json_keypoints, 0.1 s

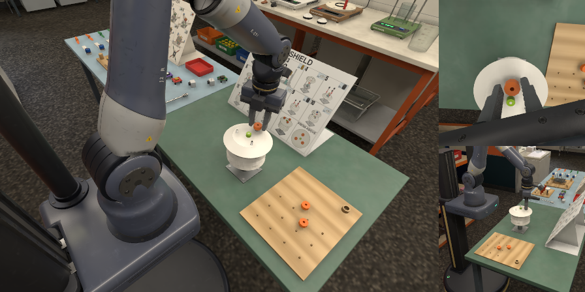R 446 2 183, 0 0 -100, 34 -94 0, 31. Base. Camera 11 -330 644, 45 52 -72, 77 -64 2
{"arm": {"points": [446.4, 2.7, 303.2, 437.7, 26.2, 183.2, 455.0, -21.3, 183.2]}, "base": [0.0, 0.0, 0.000]}

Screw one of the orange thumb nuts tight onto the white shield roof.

{"arm": {"points": [446.0, 3.0, 301.8, 428.9, 21.4, 181.7, 463.1, -15.8, 181.8]}, "base": [0.0, -0.1, 0.000]}
